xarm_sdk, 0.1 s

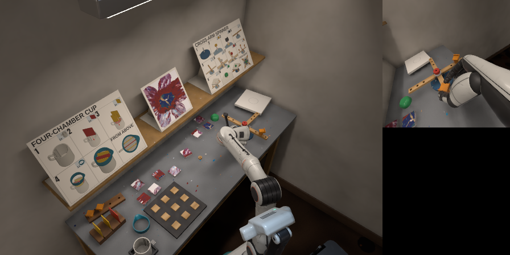R 675 -324 926, 71 -24 -66, -43 -89 -13, 14, tips 23 43 176, 23 93 177, 9 64 89, -14 61 80, -31 60 72. Base. Camera -251 599 2202, 60 -39 -70, -55 -84 0
arm.set_servo_cartesian([675.3, -324.3, 926.4, -168.8, -47.6, -33.9])
arm.set_gripper_position(87)
arm.move_thumb(23.1, 43.1, 175.9)
arm.move_index(22.5, 92.6, 177.3)
arm.move_middle(9.5, 64.1, 88.9)
arm.move_ring(-14.1, 61.1, 79.6)
arm.move_little(-31.3, 59.5, 72.1)
base.move(0.0, 0.0, 0.0)

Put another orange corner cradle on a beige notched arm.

arm.set_servo_cartesian([675.9, -324.5, 920.2, -168.9, -46.5, -34.9])
arm.set_gripper_position(2)
arm.move_thumb(24.7, 58.2, 171.8)
arm.move_index(24.5, 76.8, 172.7)
arm.move_middle(9.5, 64.2, 88.9)
arm.move_ring(-14.3, 61.5, 79.3)
arm.move_little(-30.7, 59.5, 72.1)
base.move(0.1, 0.0, 0.0)
